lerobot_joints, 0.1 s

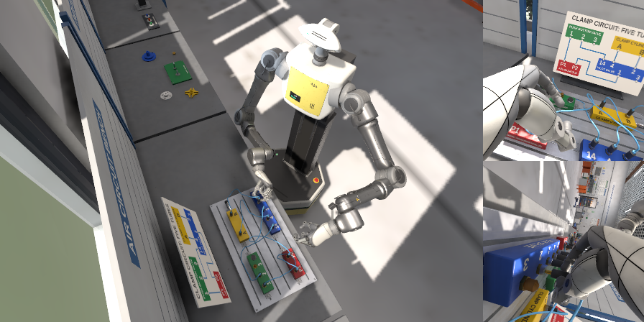R joints 24 13 -52 103 10 -37 -51, 613 112 90, 85 19 -49, -19 98 6, 2, tips 18 38 121, 19 62 123, 7 49 67, -11 47 60. L joints 21 58 -10 102 79 -53 40, 672 364 218, 6 -71 -70, -100 -8 -1, 15, tips 16 -29 122, 18 -72 123, 7 -47 80, -11 -44 71. Torso joints 794. Base. Camera 1142 438 1406, -42 -35 -84, -64 76 0
{"right_j1.pos": 24.1, "right_j2.pos": 12.8, "right_j3.pos": -52.2, "right_j4.pos": 102.8, "right_j5.pos": 10.5, "right_j6.pos": -37.3, "right_j7.pos": -51.0, "right_grip.pos": 2, "right_thumb_x.pos": 17.6, "right_thumb_y.pos": 37.5, "right_thumb_z.pos": 121.4, "right_index_x.pos": 18.8, "right_index_y.pos": 62.0, "right_index_z.pos": 123.4, "right_middle_x.pos": 7.1, "right_middle_y.pos": 49.1, "right_middle_z.pos": 67.2, "right_ring_x.pos": -10.7, "right_ring_y.pos": 46.8, "right_ring_z.pos": 60.2, "left_j1.pos": 21.0, "left_j2.pos": 58.1, "left_j3.pos": -10.1, "left_j4.pos": 102.3, "left_j5.pos": 79.5, "left_j6.pos": -53.0, "left_j7.pos": 40.3, "left_grip.pos": 14, "left_thumb_x.pos": 16.1, "left_thumb_y.pos": -28.9, "left_thumb_z.pos": 122.2, "left_index_x.pos": 17.8, "left_index_y.pos": -72.4, "left_index_z.pos": 123.4, "left_middle_x.pos": 7.0, "left_middle_y.pos": -47.3, "left_middle_z.pos": 80.3, "left_ring_x.pos": -10.7, "left_ring_y.pos": -43.6, "left_ring_z.pos": 71.4, "t1.pos": 793.8, "forward.pos": 0.0, "left.pos": 0.0, "turn_left.pos": 0.0}

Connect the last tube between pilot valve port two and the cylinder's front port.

{"right_j1.pos": 23.8, "right_j2.pos": 12.7, "right_j3.pos": -52.3, "right_j4.pos": 102.1, "right_j5.pos": 10.4, "right_j6.pos": -36.5, "right_j7.pos": -51.1, "right_grip.pos": 0, "right_thumb_x.pos": 13.6, "right_thumb_y.pos": 49.6, "right_thumb_z.pos": 117.4, "right_index_x.pos": 21.0, "right_index_y.pos": 50.8, "right_index_z.pos": 117.9, "right_middle_x.pos": 7.1, "right_middle_y.pos": 49.1, "right_middle_z.pos": 66.5, "right_ring_x.pos": -10.7, "right_ring_y.pos": 46.8, "right_ring_z.pos": 60.3, "left_j1.pos": 21.0, "left_j2.pos": 58.1, "left_j3.pos": -10.1, "left_j4.pos": 102.3, "left_j5.pos": 79.5, "left_j6.pos": -53.0, "left_j7.pos": 40.2, "left_grip.pos": 14, "left_thumb_x.pos": 16.5, "left_thumb_y.pos": -29.0, "left_thumb_z.pos": 122.2, "left_index_x.pos": 17.8, "left_index_y.pos": -72.2, "left_index_z.pos": 123.4, "left_middle_x.pos": 6.9, "left_middle_y.pos": -46.9, "left_middle_z.pos": 80.3, "left_ring_x.pos": -10.7, "left_ring_y.pos": -43.5, "left_ring_z.pos": 71.1, "t1.pos": 793.8, "forward.pos": -0.1, "left.pos": -0.1, "turn_left.pos": 0.0}
